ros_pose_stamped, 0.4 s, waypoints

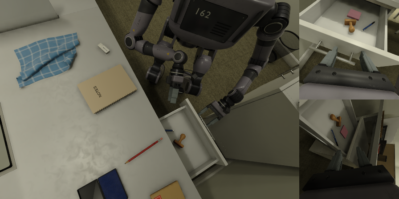R 435 -29 192, 85 16 -50, 48 11 87, 46. L 438 208 67, 65 -42 -63, -54 -84 0, 69. Camera 706 -146 848, -34 1 -94, -30 95 12
right_pose: {position: {x: 0.4350, y: -0.0287, z: 0.1924}, orientation: {x: 0.544, y: 0.672, z: 0.383, w: 0.324}}
right_gripper: {position: 0.0455}
left_pose: {position: {x: 0.4380, y: 0.2081, z: 0.0674}, orientation: {x: 0.867, y: -0.255, z: 0.411, w: 0.121}}
left_gripper: {position: 0.0695}

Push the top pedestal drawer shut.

right_pose: {position: {x: 0.4354, y: -0.0288, z: 0.1920}, orientation: {x: 0.545, y: 0.673, z: 0.383, w: 0.323}}
left_pose: {position: {x: 0.4948, y: 0.1496, z: 0.0664}, orientation: {x: 0.867, y: -0.254, z: 0.411, w: 0.121}}
left_gripper: {position: 0.0697}
